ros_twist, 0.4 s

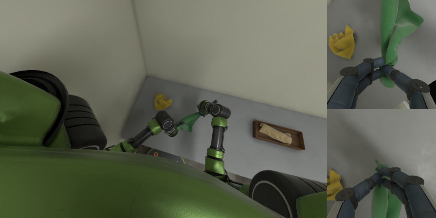R 494 -137 1008, 16 0 -99, -60 -79 -10, 0, tips 0 -7 146, 12 5 147, -12 4 147. L 327 30 1012, 43 0 -90, -68 -65 -33, 0, tips 0 9 145, 12 -4 147, -12 -4 146. Base. Head 18 66. Camera 89 18 1804, 39 13 -91, 30 -95 0

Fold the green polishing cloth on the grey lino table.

right_twist: {linear: {x: 0.010, y: -0.008, z: 0.001}, angular: {x: 0.00, y: 0.00, z: 0.00}}
right_gripper: {position: 0.000}
right_thumb: {thumb_x: 0.000, thumb_y: 0.000, thumb_z: 0.000}
right_index: {index_x: 0.000, index_y: 0.000, index_z: 0.000}
right_middle: {middle_x: 0.000, middle_y: 0.000, middle_z: 0.000}
left_twist: {linear: {x: -0.008, y: 0.008, z: -0.001}, angular: {x: 0.00, y: 0.00, z: 0.00}}
left_gripper: {position: 0.000}
left_thumb: {thumb_x: 0.000, thumb_y: 0.000, thumb_z: 0.000}
left_index: {index_x: 0.000, index_y: 0.000, index_z: 0.000}
left_middle: {middle_x: 0.000, middle_y: 0.000, middle_z: 0.000}
cmd_vel: {linear: {x: 0.000, y: 0.000}, angular: {z: 0.000}}
head: {pan: 0.00, tilt: 0.00}
